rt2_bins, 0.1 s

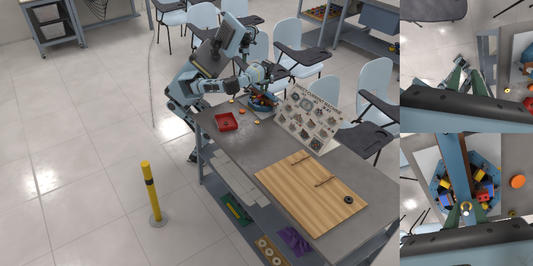R 550 -45 125, -2 1 -100, -56 -83 0, 30. L 309 217 184, 1 0 -100, 53 -85 1, 25. Base. Camera 956 -1867 1395, -34 66 -67, 91 42 -4

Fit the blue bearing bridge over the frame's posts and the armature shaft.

0 128 128 127 128 128 128 156 128 128 128 128 128 128 198 128 128 128
